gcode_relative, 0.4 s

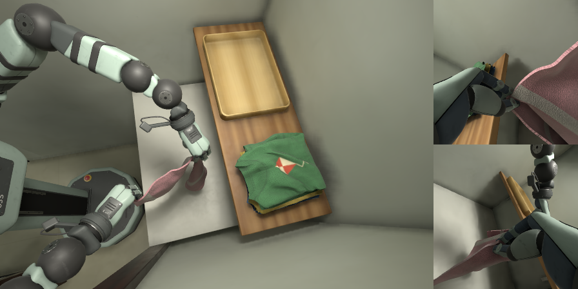R 452 -51 383, 15 22 -96, 57 77 27, 0, tips 12 30 105, 15 42 105, 2 40 106, -11 38 102. L 638 31 381, 13 -20 -97, -53 81 -24, 0, tips 15 -31 105, 23 -41 105, 3 -39 105, -10 -38 102. Base. Camera 617 -123 965, 13 31 -94, 99 -11 10

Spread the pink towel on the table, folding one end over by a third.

T1 G91 G1 X-0.3 Y0.4 Z35.9
T2 G91 G1 X-0.2 Y0.2 Z36.0
